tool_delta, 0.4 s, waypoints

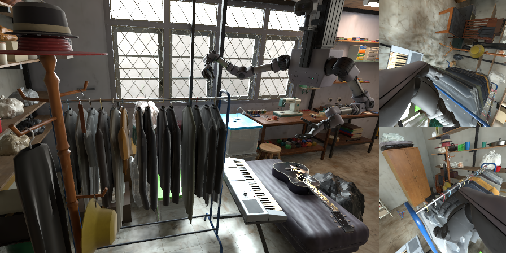R 187 212 1851, 47 73 -50, -72 0 -69, 31, tips 15 24 124, 23 70 126, 5 70 125, -11 40 66, -27 38 60. L 738 459 1369, -93 -15 35, 29 -86 41, 96, tips 15 12 123, 26 -105 124, 5 -106 125, -16 -106 122, -40 -102 103. Base. Camera 1702, 1 33 94, 100 -3 0

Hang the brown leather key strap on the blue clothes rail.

R500500500500500500499t500500500i500500499m500500500r500500500l500500500 L500500500i500500500m500500500 B626484540
